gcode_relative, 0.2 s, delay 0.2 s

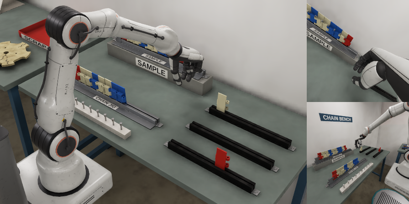R 681 -26 154, 5 0 -100, 100 -1 5, 22, tips 21 45 176, 33 88 178, 9 88 178, -14 57 94, -31 55 85. Base. Camera -471 -874 1097, 60 53 -60, 65 -76 -2

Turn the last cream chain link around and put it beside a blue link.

G91 G1 X17.4 Y-45.0 Z1.3 A0.3 B-0.3 C-0.2 S21.7
